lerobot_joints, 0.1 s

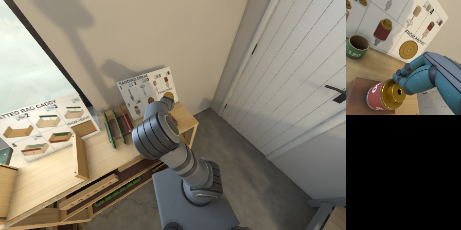R joints -65 33 -68 120 -125 -17 158, 513 14 143, 1 0 -100, 96 -29 1, 0, tips 19 39 100, 23 43 106, 5 41 106. Torso joints 538. Base. Camera 15 135 726, 61 -20 -77, -32 -95 0
{"j1.pos": -65.2, "j2.pos": 33.1, "j3.pos": -68.3, "j4.pos": 119.6, "j5.pos": -124.6, "j6.pos": -16.9, "j7.pos": 158.1, "grip.pos": 0, "thumb_x.pos": 19.3, "thumb_y.pos": 39.3, "thumb_z.pos": 99.5, "index_x.pos": 23.5, "index_y.pos": 42.6, "index_z.pos": 105.7, "middle_x.pos": 5.3, "middle_y.pos": 41.4, "middle_z.pos": 105.6, "t1.pos": 538.4, "forward.pos": 0.0, "left.pos": 0.0, "turn_left.pos": 0.0}

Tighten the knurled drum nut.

{"j1.pos": -65.8, "j2.pos": 33.0, "j3.pos": -68.8, "j4.pos": 120.0, "j5.pos": -124.9, "j6.pos": -17.2, "j7.pos": 158.3, "grip.pos": 0, "thumb_x.pos": 17.7, "thumb_y.pos": 57.9, "thumb_z.pos": 87.0, "index_x.pos": 14.0, "index_y.pos": 27.1, "index_z.pos": 97.7, "middle_x.pos": 3.1, "middle_y.pos": 26.4, "middle_z.pos": 94.8, "t1.pos": 538.6, "forward.pos": -0.1, "left.pos": 0.1, "turn_left.pos": 0.0}
